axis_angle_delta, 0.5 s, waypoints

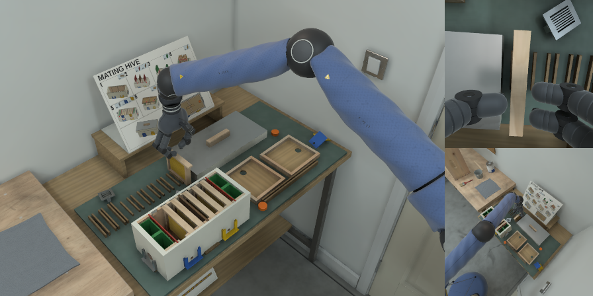R 402 -1115 147, 0 1 -100, 97 24 0, 23, tips 0 -23 158, 15 22 160, -15 22 160. Base. Camera 818 -18 1189, -36 -65 -66, -87 49 -1

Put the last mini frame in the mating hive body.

position: -0.1 0.1 -3.1; rotation: -0.37 -0.49 0.79 0.6; gripper: 2.3; thumb: 0.0 0.0 0.0; index: 0.0 -0.1 0.0; middle: 0.0 -0.1 0.0
base: 0.0 0.0 0.0
